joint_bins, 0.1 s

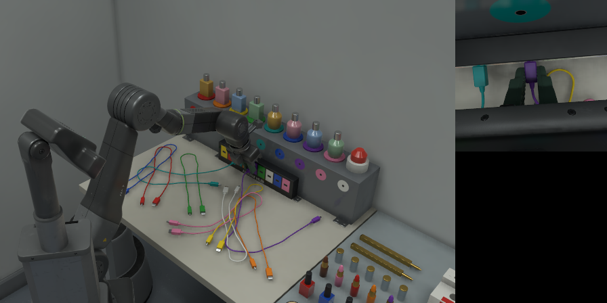R joints 51 39 72 -2 45 5, 412 -543 54, 24 -33 -91, -81 -58 0, 15. Torso joints 333. Base. Camera -969 -167 1068, 81 -18 -55, -20 -98 2

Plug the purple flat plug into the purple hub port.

128 128 128 128 128 128 62 128 128 128 128
